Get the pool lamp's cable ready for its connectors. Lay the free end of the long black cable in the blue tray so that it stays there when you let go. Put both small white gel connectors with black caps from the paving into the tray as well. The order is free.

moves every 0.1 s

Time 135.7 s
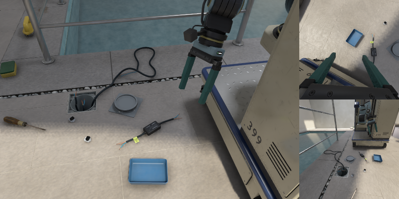C545 R528617366474590465451519585080e575479413

R500500500500500500466
R492503502501501499500
R479507504504503497500
R466512506506505495500
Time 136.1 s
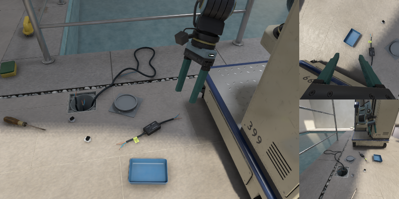C545 R521620367476592469454517587054e570482418

R457514508506506494500
R453517509506508495500
R452519509507510498500
R452520509507512501500
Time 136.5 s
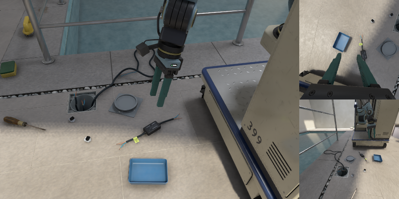C545 R500628371479596481467511594046e550496430

R452521509506512502500
R452523509506512504500
R453525508505513507500
R454526508504513509500
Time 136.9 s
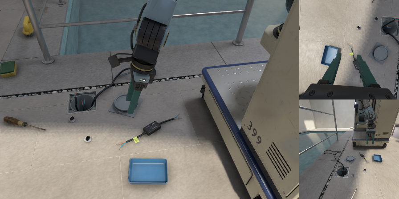C545 R480639375471595494486502599046e539506420

R454527508504513510500
R454528508503513512500
R455529507502513513500e483530459
R457528506502513513500e481536473
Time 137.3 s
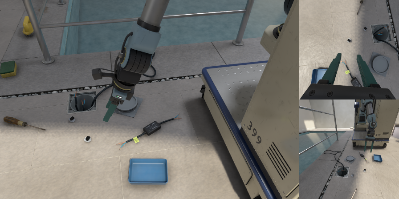C545 R460653379456590505506497600046e531517403

R459528506502513514500e479541485
R461529506502512515500
R462530505501511515500
R467532504501509514500
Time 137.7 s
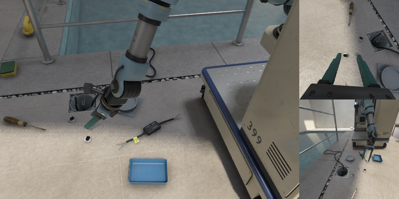C545 R443666382440579517524498597046e521537398

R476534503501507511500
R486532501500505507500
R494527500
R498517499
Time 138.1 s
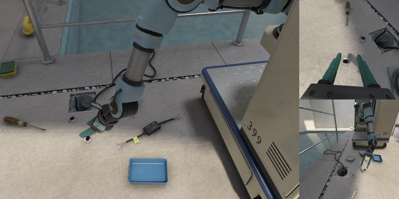C545 R438680383436574521531500595046e517554396

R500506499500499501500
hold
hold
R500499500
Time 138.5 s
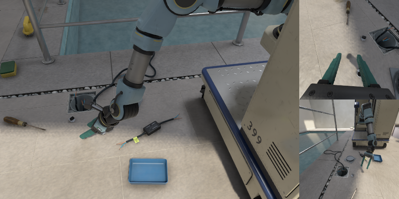C545 R438680382435573520530500595046e517556395

hold
R502499502
R512495507500501500500
R521493512
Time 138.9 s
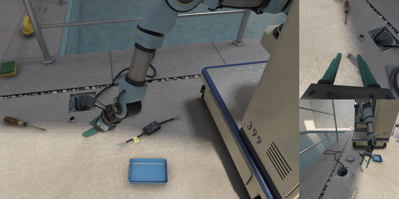C545 R441679384435573521531500595046e517554396

R525499514500502500500e499492514
R523504514e498498513
R515504509500501500500e499500506
R505501503
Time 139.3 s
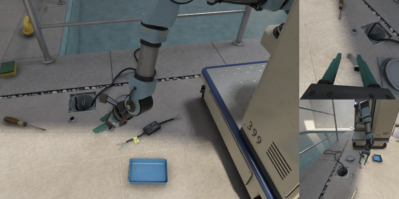C545 R449680389435573522532500595046e517551401

hold
hold
R509499505500501499500
R518499510499501498500
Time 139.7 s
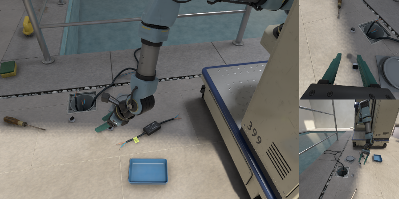C545 R452680391436574522533500594046e517551401

R521500511499501499500
R520502511500502500500
R513501507
hold
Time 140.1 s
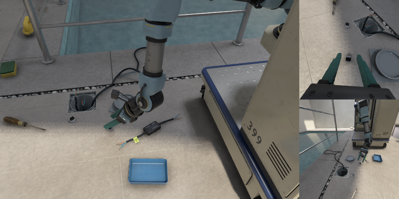C545 R459681394437574523535500594046e517549404

hold
hold
R500501500500501500494
R499503500
R499504501500502500500
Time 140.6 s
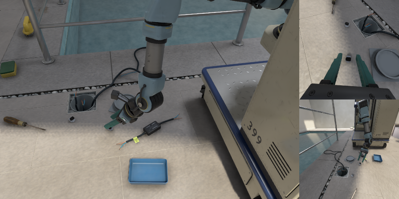C545 R458682394437574524536500593040e517550404

R499504501500502500500
R499504500500502500500
R499505500500503500500
R499505500
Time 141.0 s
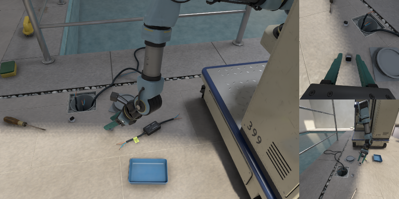C545 R458684394438574526539500592040e516552403

R500505501
R500504501
R500504500
R500504500
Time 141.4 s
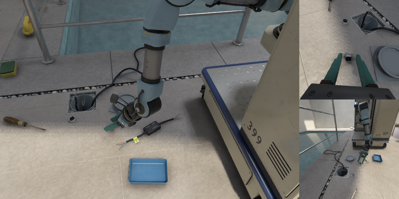C545 R458686394439574527540500592040e516554403

R500504500
R500505500
R500505500
R500504500
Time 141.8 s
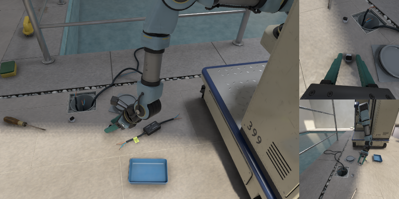C545 R458689394439574527540500592040e516556402

R500504500
R500504500
R500504500
R500505500
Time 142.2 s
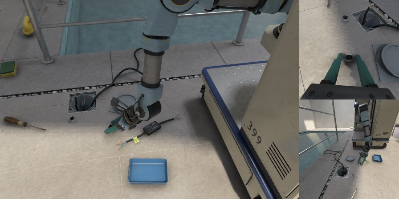C545 R458690394438574527540500592040e515558402

R500499500
hold
hold
hold
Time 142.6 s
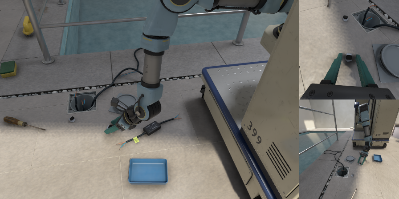C545 R458690394439574526540500592040e515558402

hold
hold
hold
R500497500500500500476
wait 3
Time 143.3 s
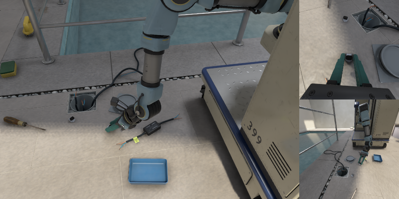C545 R458689394439574526540500592020e516557402

hold
R500499500500500500494
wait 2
R500498500
R500491500
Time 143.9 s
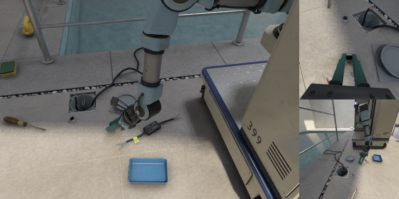C545 R458689394439575527540500592019e516557402

R500481500
R500467500
R501461500
R501473500
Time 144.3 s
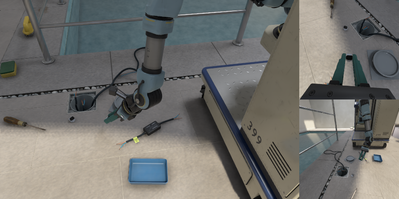C545 R458675394439574526539500592019e518545402

R500491501
hold
hold
R509496488500498501500
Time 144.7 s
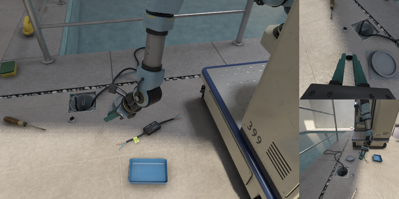C545 R458674394439574526539500592019e519543403

R519493476500495501500
R526494467500493500500
R530496461500492500500
R532497459500492500500e504499481
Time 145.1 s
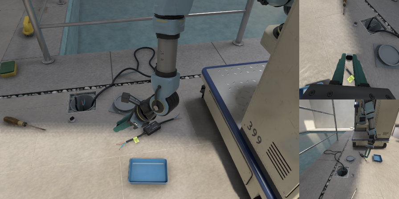C545 R470672378436574519529500596019e521540396

R533499458500492500500
R533500458500491500500
R533500458500491500500e502507484
R533500459500491500500e499511492
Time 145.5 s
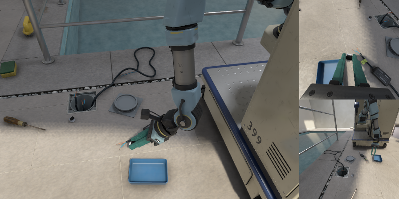C545 R485672360434574511516500599019e522541388

R532501459500491500500e497516494
R532505459500491500500e497521490
R529512462500491500500e495528492
R519525475e494537493
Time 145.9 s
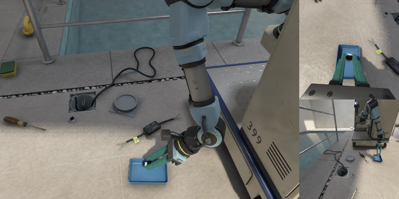C545 R498676343433574503503499600019e521549384

R509534488e492544500
R503531496e492540507
R501522499499499501510e495529507
R500511500499499501509e498513503
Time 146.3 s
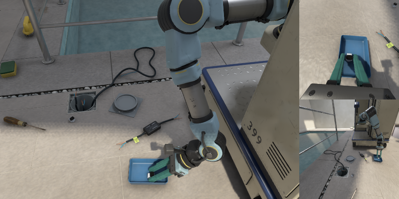C545 R499688341433574502503500600029e518566385

hold
R499499501500500500500
R500500501
hold
hold
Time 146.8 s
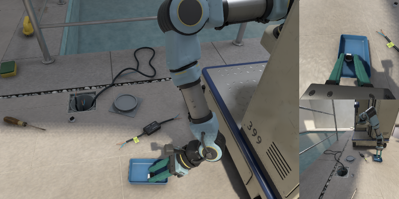C545 R499688342433574502502500600028e518567385

R499484500
R497470502500501500518
R486465511500503500500
R474469520500506500500e499471522
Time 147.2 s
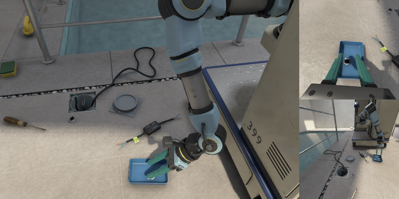C545 R497678344433574503505500600042e518556388

R464480527500509501500e497482526
R459491531500510501500e497491523
R458497533501510501500e497496521
R457498533500510501500e497499520
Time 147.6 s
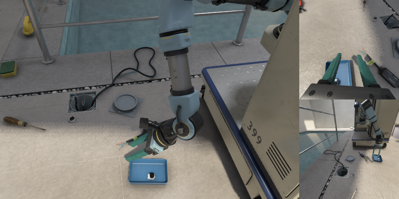C545 R479673357433573513519500598046e517551398

R457499533500510501500e497502519
R457499534500511501500e497505517
R458499533500510501500e497507515
R458498533501510501500e498506513
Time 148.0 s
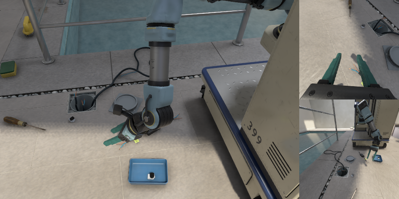C545 R460673372435572524534500594046e516552406

R458499532501510501500e497511511
R458499532500510501500
R458499533500510501500
R458499533500510501500
